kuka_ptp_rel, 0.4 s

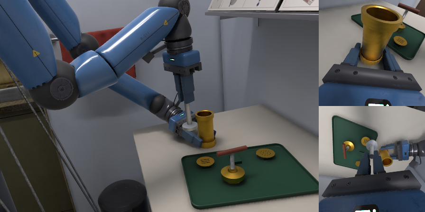R joints -22 12 104 0 -113 1, 473 -57 1005, 4 1 -100, -36 93 0, 13. L joints 0 18 31 95 -54 53, 548 35 822, 48 -81 -34, -86 -51 0, 59. Torso joints 806. Base. Camera 290 -717 1245, 15 92 -35, 97 -21 -13

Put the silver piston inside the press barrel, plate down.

R: PTP_REL {A1 -4.01, A2 11.55, A3 -15.75, A4 0.15, A5 1.82, A6 -16.67}
R: GRIP(7.1)
L: PTP_REL {A1 -0.03, A2 -0.11, A3 0.22, A4 -0.06, A5 0.04, A6 0.12}
L: GRIP(49.1)
